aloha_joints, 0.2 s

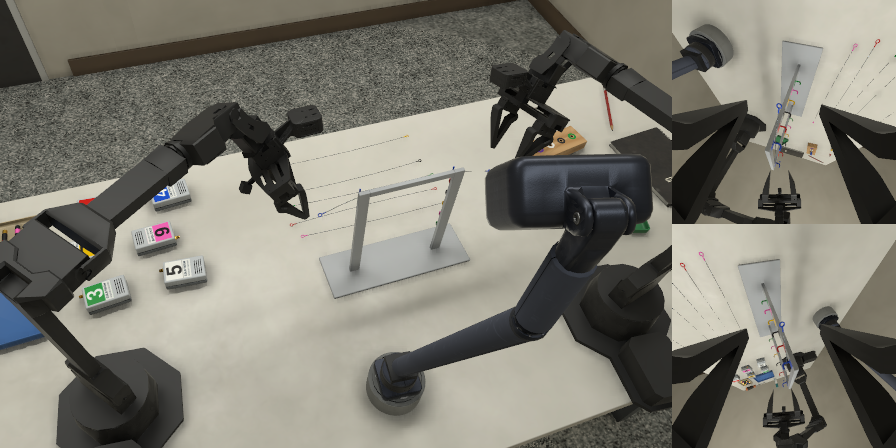R joints 19 -5 98 33 97 -76, 307 -269 247, -33 46 -82, -94 -17 29, 66. L joints 46 -3 96 29 74 -39, 263 121 242, -18 -49 -85, 96 10 -25, 66. Camera -338 228 1005, 57 -16 -80, -22 -97 4
[0.806, -0.049, 1.669, 0.508, 1.292, -0.687, 1.00, 0.327, -0.088, 1.719, 0.579, 1.690, -1.322, 1.00]

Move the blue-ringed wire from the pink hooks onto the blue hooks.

[0.756, -0.107, 1.706, 0.513, 1.331, -0.716, 1.00, 0.254, -0.099, 1.709, 0.572, 1.746, -1.368, 1.00]
